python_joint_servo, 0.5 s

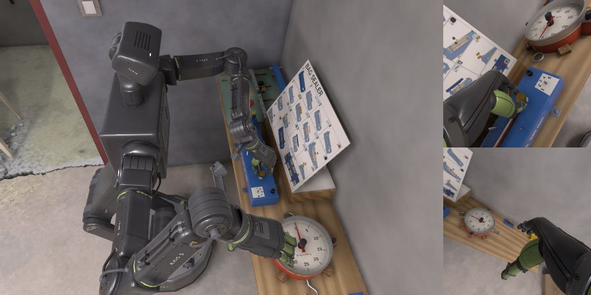R joints -9 98 62 95 97 -105 12, 343 -478 429, 0 0 -100, 100 0 0, 96, tips 15 -12 123, 21 106 124, 4 106 125, -13 107 122, -28 104 102. L joints 91 15 -102 108 50 -69 80, 447 -62 84, 1 1 -100, -91 40 0, 6, tips 22 -32 124, 15 -63 125, 7 -45 63, -10 -43 56, -22 -42 51. Torso joints 434. Base. Camera 233 -730 1095, 5 62 -79, 100 -5 3
right.servo_j([-0.166, 1.707, 1.087, 1.656, 1.690, -1.830, 0.210])
right.gripper.move(0.096)
right.move_thumb(0.015, -0.012, 0.123)
right.move_index(0.021, 0.106, 0.124)
right.move_middle(0.004, 0.106, 0.125)
right.move_ring(-0.013, 0.107, 0.122)
right.move_little(-0.028, 0.104, 0.102)
left.servo_j([1.589, 0.259, -1.778, 1.888, 0.869, -1.207, 1.400])
left.gripper.move(0.006)
left.move_thumb(0.022, -0.032, 0.124)
left.move_index(0.015, -0.063, 0.125)
left.move_middle(0.007, -0.045, 0.063)
left.move_ring(-0.010, -0.043, 0.056)
left.move_little(-0.022, -0.042, 0.051)
torso.move(0.434)
base.move(0.000, 0.000, 0.000)

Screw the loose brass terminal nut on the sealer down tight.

right.servo_j([-0.165, 1.714, 1.088, 1.648, 1.693, -1.832, 0.208])
left.servo_j([1.617, 0.327, -1.802, 1.874, 0.963, -0.972, 1.079])
left.gripper.move(0.000)
left.move_thumb(0.013, -0.067, 0.107)
left.move_index(0.023, -0.026, 0.105)
left.move_little(-0.021, -0.042, 0.051)
torso.move(0.431)
